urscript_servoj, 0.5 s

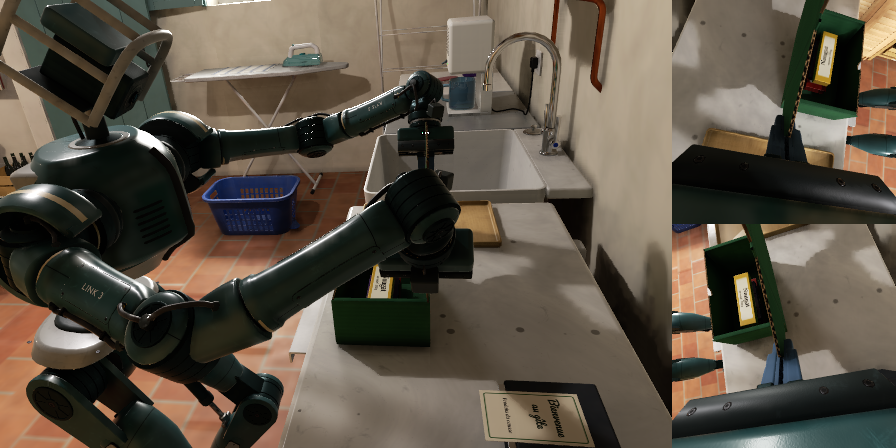R joints 83 30 -52 58 -83 99 -59, 594 -178 164, 2 56 -83, 100 -2 1, 2. L joints 82 31 -52 59 -84 99 -58, 592 176 158, 1 -56 -83, -100 -3 0, 2. Torso joints 314. Base. Camera 599 -767 554, -19 88 -44, 98 16 -9
servoj([1.4481, 0.5287, -0.9064, 1.0098, -1.4551, 1.7322, -1.0358]) # right
rq_move(250) # right
servoj([1.4351, 0.5338, -0.9095, 1.0330, -1.4592, 1.7258, -1.0193]) # left
rq_move(250) # left
set_torso([0.314])
set_base([0.000, 0.000, 0.0000])

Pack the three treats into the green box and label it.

servoj([1.3537, 0.6846, -0.8852, 1.3857, -1.5142, 1.5606, -0.5783]) # right
rq_move(255) # right
servoj([1.3518, 0.6792, -0.8958, 1.3926, -1.5222, 1.5685, -0.5578]) # left
rq_move(255) # left
